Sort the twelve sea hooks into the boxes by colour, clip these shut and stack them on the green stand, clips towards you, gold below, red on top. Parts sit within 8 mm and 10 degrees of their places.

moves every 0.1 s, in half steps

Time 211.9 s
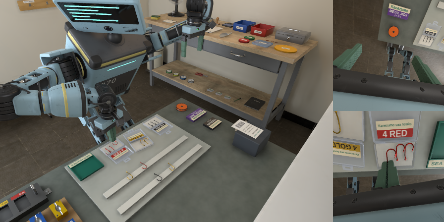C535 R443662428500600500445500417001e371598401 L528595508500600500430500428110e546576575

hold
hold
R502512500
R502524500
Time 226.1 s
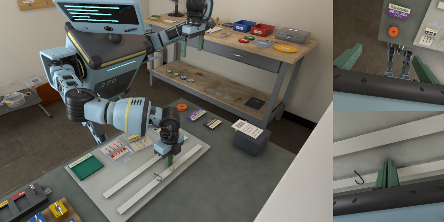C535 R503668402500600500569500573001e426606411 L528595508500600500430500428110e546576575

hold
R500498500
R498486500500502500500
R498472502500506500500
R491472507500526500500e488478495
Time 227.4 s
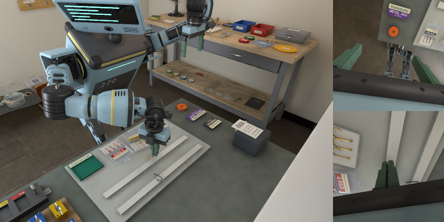C535 R488663410500600499588499452001e411599405 L528595508500600500430500428110e546576575

R462500521502602502500e467488491
R462500521502604500500e467488491
R460500523502604500500e465488493
R460500523502602502500e471490494
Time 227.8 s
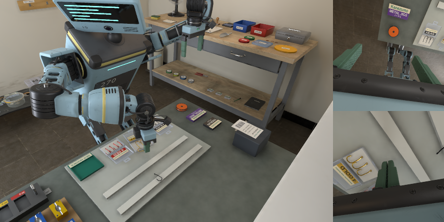C535 R480663415501600500528499404001e403597403 L528595508500600500430500428110e546575575

R462500523502602502500e469492494
R462500521502602502500e467492495
R462500521502600502500e472490496
R467500519500586502500
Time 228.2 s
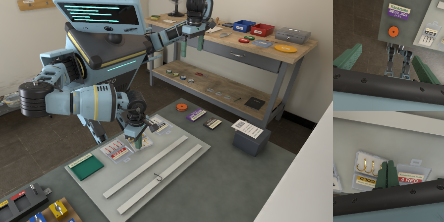C535 R471663420500600500454500411001e396595401 L528595508500600500430500428110e546575575

R477500514500562500500
R487502509500536500500
R496500502502516500500
hold
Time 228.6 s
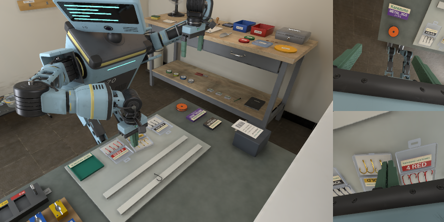C535 R468663422500600500429500430001e393595401 L528595508500600500430500428110e546575575

R500500500
hold
hold
R502508500
R502516500498498502500
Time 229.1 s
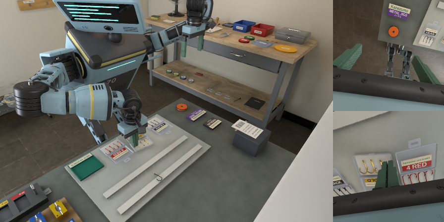C535 R468663422500600500429500430001e394595401 L528595508500600500430500428110e546575575

R502516500
R500512500500500500500
hold
R500502500500500500510
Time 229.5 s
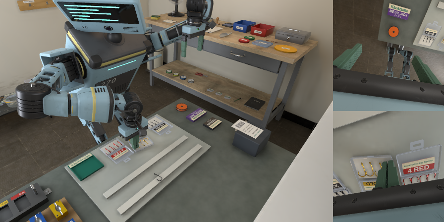C535 R468666422500600500429500429001e394596401 L528595508500600500430500428110e546575575

R500500500500500500508
hold
hold
R502498498
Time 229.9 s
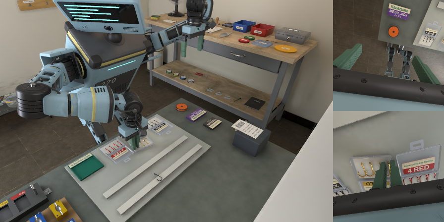C535 R468666422500600500429500429009e394596401 L528595508500600500430500428110e546575575

R502488496
R507478491
R520482470e508488503
R536492445500498500519e522496504
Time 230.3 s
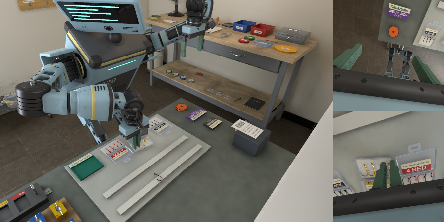C535 R470663418500600500429500429009e395595401 L528595508501600500430500428110e546575575

R552500420e535508505
R565500403498498500500e553510510
R566502400498498500500e561514513
R563498407498498498500e564518519
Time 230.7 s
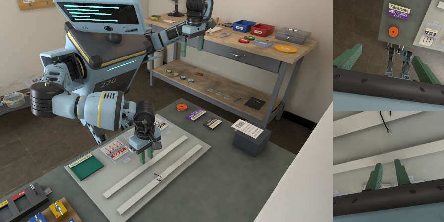C535 R483662399499600500430500428028e406597403 L528595508501600500430500428110e546575575

R545502430498498498500e551516514
R529500456e533510511
R514500479e517504507
R506498494
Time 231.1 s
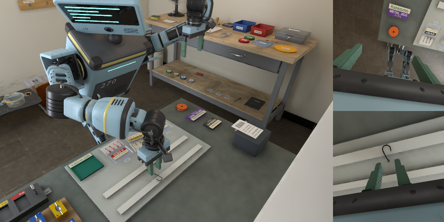C535 R490662389500600500431500428028e414599406 L528595508501600500430500428110e546576575

hold
hold
R500514500500500500486
R500526500
